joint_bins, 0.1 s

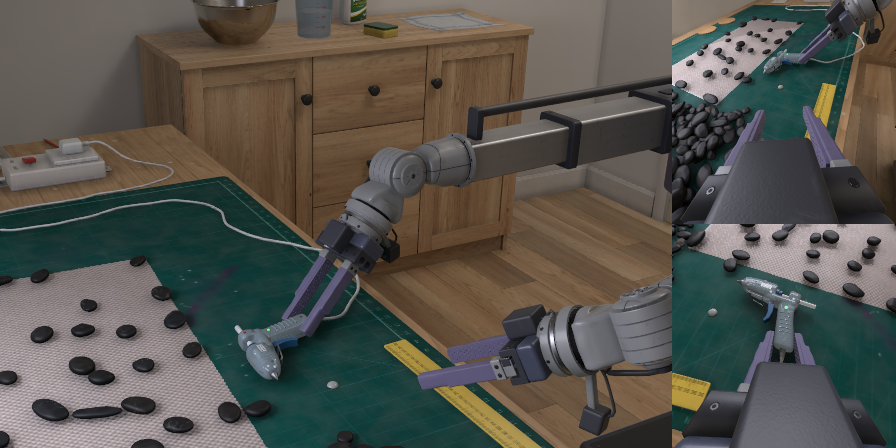R joints -4 179 166 8 -46 -12, 958 -83 21, 69 15 -71, 21 -98 0, 28. L joints 14 180 198 60 -78 -83, 903 169 73, 40 -77 -49, -88 -47 0, 55. Torso joints 454. Camera 1417 882 604, -43 -82 -39, -89 46 1

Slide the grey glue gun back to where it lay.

128 128 128 128 128 128 144 128 128 128 128 128 128 177 128
